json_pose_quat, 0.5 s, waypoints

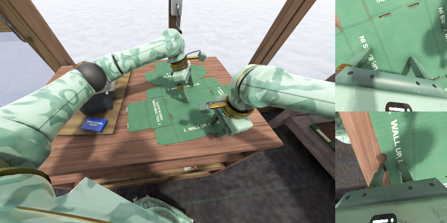R 485 -65 14, 6 4 -100, 80 60 7, 42. L 636 79 18, 3 -41 -91, -100 -6 0, 109. Base. Camera 237 27 372, 56 22 -79, 37 -93 0
{"right": {"position": [0.485, -0.065, 0.014], "rotation": [0.017, 0.446, 0.894, 0.033], "gripper": 0.042}, "left": {"position": [0.636, 0.079, 0.018], "rotation": [0.145, 0.711, -0.671, 0.155], "gripper": 0.109}, "base": [0.000, 0.000, 0.000]}

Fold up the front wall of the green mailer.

{"right": {"position": [0.493, -0.059, 0.020], "rotation": [0.017, 0.446, 0.894, 0.037], "gripper": 0.040}, "left": {"position": [0.635, 0.078, 0.009], "rotation": [0.140, 0.710, -0.673, 0.155], "gripper": 0.110}}
